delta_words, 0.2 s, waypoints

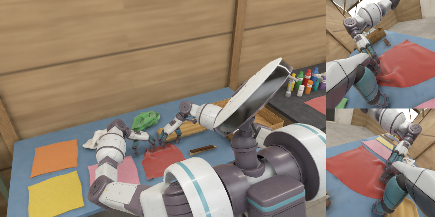R 0 1074 1249, -6 100 -3, -92 -6 -38, 76, tips 21 10 153, 30 106 154, 6 106 155. L -157 1072 1187, 12 99 5, -91 13 -38, 79, tips 21 -6 153, 30 -105 155, 6 -105 155. Base. Camera 1898, -2 55 84, 100 4 0

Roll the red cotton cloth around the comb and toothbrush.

R right 5 away 2 open 1t500500500i500500500m500500500 L left 6 down 2 near 3 tipaway 0 open 3t500502499i500500500m500500500 B500500500
